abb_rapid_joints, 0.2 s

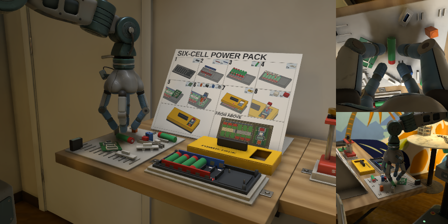R joints -53 95 36 76 0 68 32, 506 -171 857, 0 0 -100, 29 -96 0, 37, tips 0 -29 157, 27 0 157, 0 27 157, -27 0 157. Torso joints 491. Base. Camera -248 -485 1095, 94 23 -24, 24 -97 2
MoveAbsJ [-53.5,94.7,36.2,75.9,0.0,68.2,32.1], vmax, fine, tool0;
g_MoveTo 37.2;
Set_thumb [0.0,-28.9,157.4];
Set_index [26.9,0.0,157.0];
Set_middle [0.0,27.3,156.7];
Set_ring [-27.3,0.0,156.7];
Set_torso [491.1];
Set_base [0.0,0.0,0.0];

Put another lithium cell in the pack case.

MoveAbsJ [-53.6,94.8,36.1,76.0,-0.1,68.1,32.3], vmax, fine, tool0;
g_MoveTo 40.9;
Set_thumb [0.0,-30.2,157.3];
Set_index [30.0,0.0,157.9];
Set_middle [0.0,30.4,157.8];
Set_ring [-30.4,0.0,157.8];
